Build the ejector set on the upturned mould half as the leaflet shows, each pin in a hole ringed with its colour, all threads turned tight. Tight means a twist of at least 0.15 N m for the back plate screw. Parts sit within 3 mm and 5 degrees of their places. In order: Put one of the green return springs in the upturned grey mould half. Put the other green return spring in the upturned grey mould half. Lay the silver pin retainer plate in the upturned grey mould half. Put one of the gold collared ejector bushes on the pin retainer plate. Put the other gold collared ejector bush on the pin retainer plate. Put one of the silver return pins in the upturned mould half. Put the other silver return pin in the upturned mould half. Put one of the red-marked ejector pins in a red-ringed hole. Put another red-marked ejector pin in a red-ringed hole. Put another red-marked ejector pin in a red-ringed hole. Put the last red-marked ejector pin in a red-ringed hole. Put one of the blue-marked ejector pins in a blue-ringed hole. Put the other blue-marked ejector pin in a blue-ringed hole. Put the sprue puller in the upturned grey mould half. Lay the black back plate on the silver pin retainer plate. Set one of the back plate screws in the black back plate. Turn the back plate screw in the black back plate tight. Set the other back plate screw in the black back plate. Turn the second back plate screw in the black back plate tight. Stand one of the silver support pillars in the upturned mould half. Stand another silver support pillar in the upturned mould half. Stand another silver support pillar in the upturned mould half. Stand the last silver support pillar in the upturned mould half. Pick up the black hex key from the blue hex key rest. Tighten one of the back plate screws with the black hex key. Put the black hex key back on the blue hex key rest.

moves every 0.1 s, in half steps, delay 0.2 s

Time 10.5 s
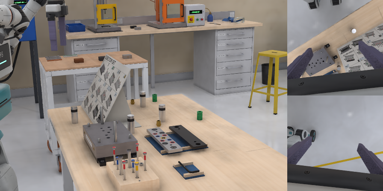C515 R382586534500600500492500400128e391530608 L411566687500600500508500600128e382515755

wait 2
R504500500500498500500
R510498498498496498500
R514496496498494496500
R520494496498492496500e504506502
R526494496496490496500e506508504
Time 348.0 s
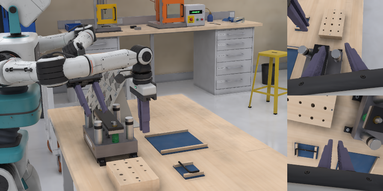C515 R498627599503600506465496594015e432563557 L456613610537575445417500445054e434558723

R522510488512534496500
R522508488510534496500
R522508488510534494500
R522510488510534494500
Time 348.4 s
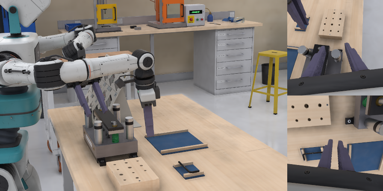C515 R503629597508599513491488599015e430565555 L456614610537575445417500445054e434559723

R520510488512534496500
R522508490512534496500
R522508488510534496500
R522510488510534496500
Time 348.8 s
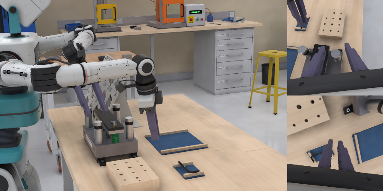C515 R507631594515597518517480596015e428567553 L456614610537575445417500445054e434559723

R522510488512534496500
R522510488512536494500
R522510486510536494500
R522508486510534496500
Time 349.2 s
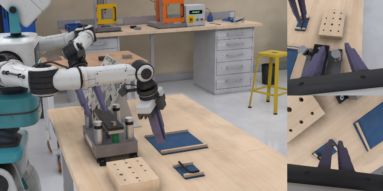C515 R513634591525595521544469585015e425569551 L456614611537575445417500445054e434559723

R522508488510534496500e494496496
R522508488512534496500
R522508486512534496500
R522510484510534496500
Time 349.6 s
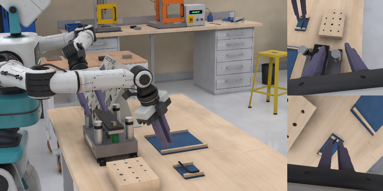C515 R518636588534592521564462567015e424570550 L457613611537575445417500445054e434558723

R522508486510534496500
R522512486510534496500
R522522486510532496500
R518534488510528496500
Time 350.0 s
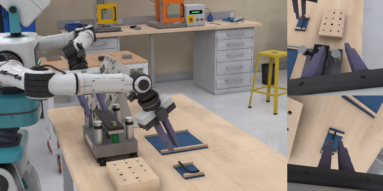C515 R522637585541589519576455547015e424571550 L456614611537575445417500445054e434558723

R510540492506518496500
R504538496
R500524500500502500500
R502508500
